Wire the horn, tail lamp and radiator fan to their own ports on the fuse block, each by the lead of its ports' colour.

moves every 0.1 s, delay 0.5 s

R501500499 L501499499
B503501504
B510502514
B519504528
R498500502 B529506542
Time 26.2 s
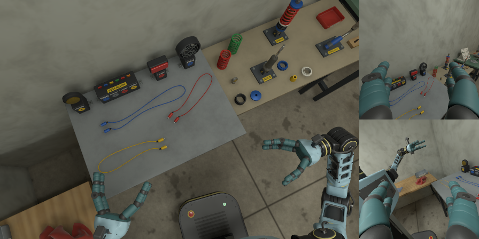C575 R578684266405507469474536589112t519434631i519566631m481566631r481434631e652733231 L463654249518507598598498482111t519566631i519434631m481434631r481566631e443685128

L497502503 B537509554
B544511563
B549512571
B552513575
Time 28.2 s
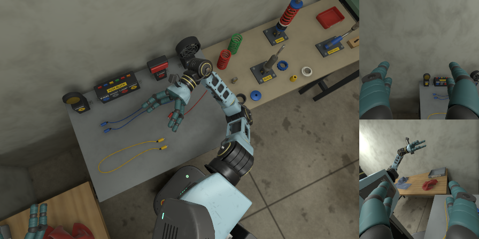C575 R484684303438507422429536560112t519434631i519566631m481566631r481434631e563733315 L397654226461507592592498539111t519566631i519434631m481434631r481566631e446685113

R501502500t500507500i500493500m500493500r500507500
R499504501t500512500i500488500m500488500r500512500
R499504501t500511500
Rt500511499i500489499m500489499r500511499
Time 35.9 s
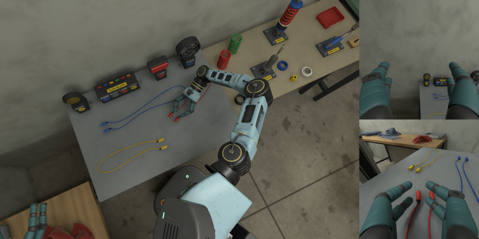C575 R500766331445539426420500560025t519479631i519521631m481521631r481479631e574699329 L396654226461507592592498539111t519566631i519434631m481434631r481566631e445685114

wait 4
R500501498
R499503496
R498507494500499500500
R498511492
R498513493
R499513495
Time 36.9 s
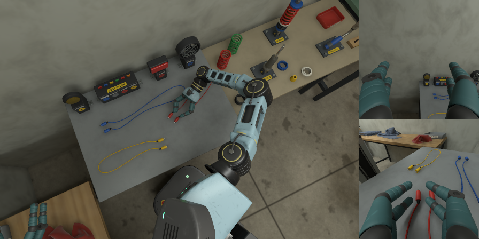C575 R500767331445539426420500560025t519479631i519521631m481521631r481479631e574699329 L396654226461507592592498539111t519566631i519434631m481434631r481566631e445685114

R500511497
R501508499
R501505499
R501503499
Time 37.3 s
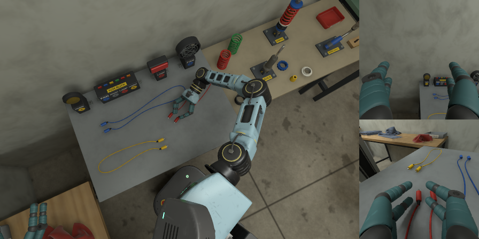C575 R499769329445539426419500559025t519479631i519521631m481521631r481479631e573700329 L396654226461507592592498539111t519566631i519434631m481434631r481566631e445685114

hold
hold
hold
Rm500492500r500508500
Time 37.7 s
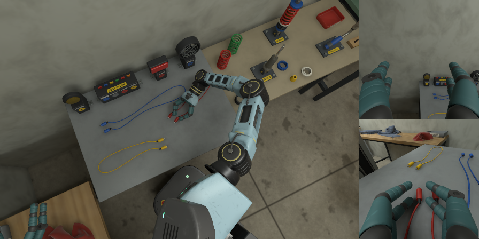C575 R499773329445539426419500559025t519479631i519521631m481521631r481479631e571702329 L396654226461507592592498539111t519566631i519434631m481434631r481566631e445685114

Rm500490500r500510500
Rm500490500r500510500
Rm500490499r500510499
hold
R500500499
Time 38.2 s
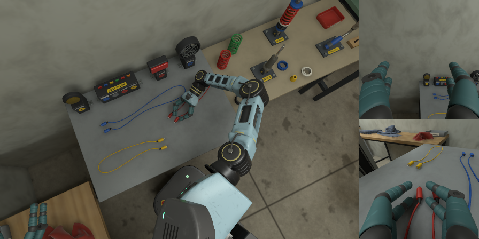C575 R499773328445539426419500559025t519479631i519521631m481521631r481479631e571702329 L396654226461507592592498539111t519566631i519434631m481434631r481566631e445685114

Rm500493497r500507497
Rm500490496r500510496
Rm500488494r500512494
Rm500486493r500514493
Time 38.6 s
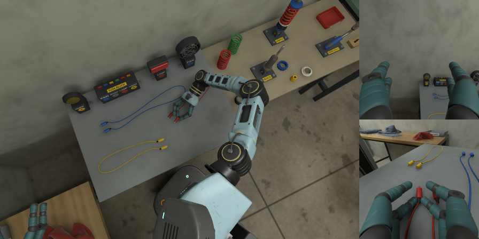C575 R499773328445539426419500559025t519479631i519521631m481510631r481490631e571702329 L396654226461507592592498539111t519566631i519434631m481434631r481566631e445685114

Rm500485493r500515493
Rm500484492r500516492
hold
hold
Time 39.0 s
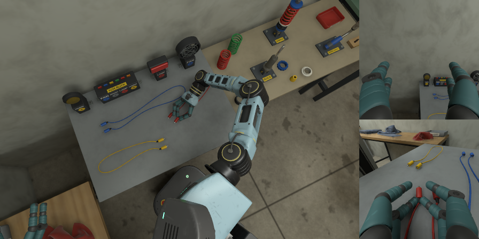C575 R499773328445539426419500559025t519479631i519521631m481509631r481491631e571702329 L396654226461507592592498539111t519566631i519434631m481434631r481566631e445685114

R501497499
R500493498500501500500
R500484499500506500500
R500477500500511500500
R500478502500514501500
R500483503500513501500
R499489503499512501500
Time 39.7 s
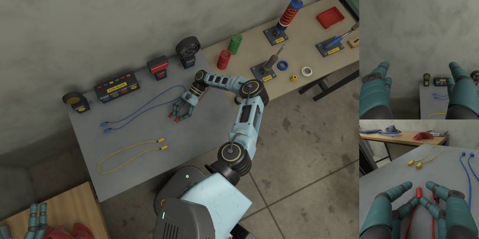C575 R499773328446539426419500559025t519479631i519521631m481508631r481492631e571702329 L396654226461507592592498539111t519566631i519434631m481434631r481566631e445685114

R499491504499511500500
R499492503499511500500
R499492503500510500500
R499493503500510501500e515503489
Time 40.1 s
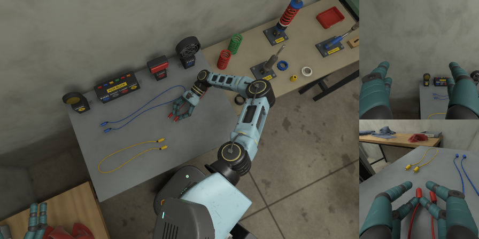C575 R498768329439539431425500566025t519479631i519521631m481508631r481492631e577698327 L396654226461507592592498539111t519566631i519434631m481434631r481566631e445685114

R499494504500510501500e515502489
R499495505500511501500e514504489
R499495506500512501500e514503489
R499495506500512500500e514501489
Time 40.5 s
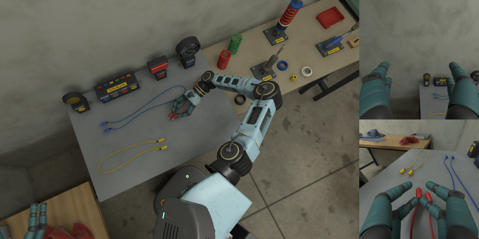C575 R498765330430539439435501576025t519479631i519521631m481508631r481492631e582696325 L396654226461507592592498539111t519566631i519434631m481434631r481566631e445685114

R499496506500512500500
R499496506500512500500
R497496509500518501500
R496497513500525501500e526524466
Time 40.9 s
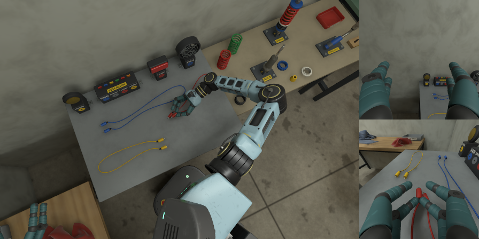C575 R497763331425538447442501582025t519479631i519521631m481508631r481492631e586696322 L396654226461507592592498539111t519566631i519434631m481434631r481566631e445685114

R495499516500531501500e527530459
R495500517501534501500e523530458
R494500517501535501500e518528460
R493501516501535501500e513522466
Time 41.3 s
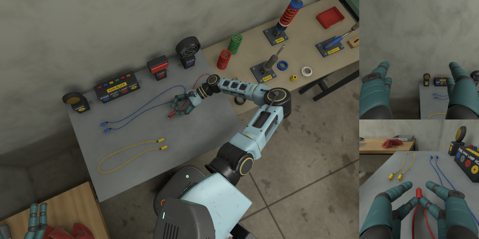C575 R496762334418538457454501589025t519479631i519521631m481508631r481492631e590697318 L396654226461507592592498539111t519566631i519434631m481434631r481566631e445685114

R492501516500535501500e508517475
R492501516500535502500e504505490
R491501516501535502500e499497505
R491502515501535501500
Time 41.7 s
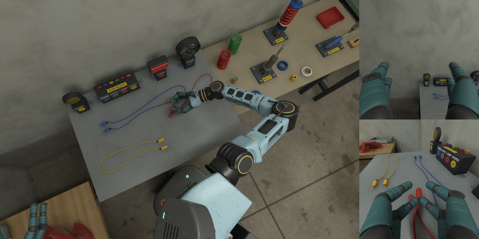C575 R494761339409538483482501598025t519479631i519521631m481508631r481492631e598705307 L396654226461507592592498539111t519566631i519434631m481434631r481566631e445685114

R491503516501535501500
R492502517500535501500
R493503518501535500500
R493504519501534500500
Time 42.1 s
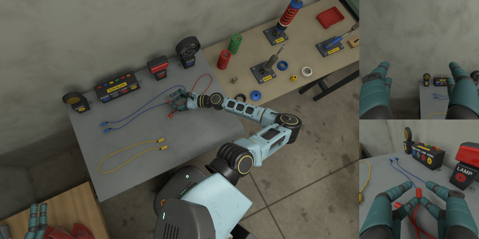C575 R492762345409537519520500598025t519479631i519521631m481508631r481492631e602711299 L396654226461507592592498539111t519566631i519434631m481434631r481566631e445685114

R492504521501534499500e469557492
R489504522500532500500e463565483
R487504521499526500500e460558484
R487504520499520500500e463543490
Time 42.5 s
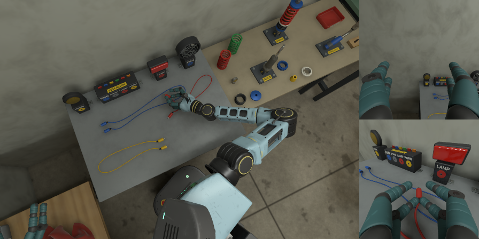C575 R489762351422535552556501583025t519479631i519521631m481508631r481492631e598709306 L396654226461507592592498539111t519566631i519434631m481434631r481566631e445685114

R489502517
R492500515
R495499511500502500500
R497499509
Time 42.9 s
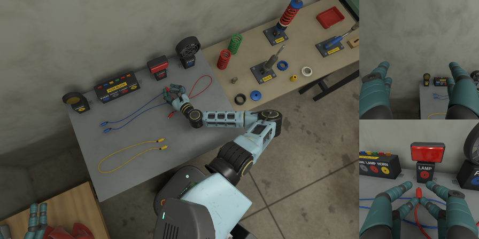C575 R487763359447534578583500556025t519479631i519521631m481508631r481492631e589724305 L396654226461507592592498539111t519566631i519434631m481434631r481566631e445685114

R498500506
R499499504
R499499502
R500499501
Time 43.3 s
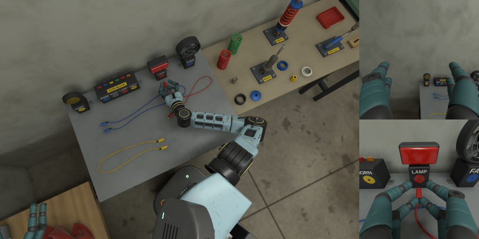C575 R483765365461535585591500541025t519479631i519521631m481508631r481492631e579735303 L396654226461507592592498539111t519566631i519434631m481434631r481566631e445685114

hold
R501500500
hold
hold
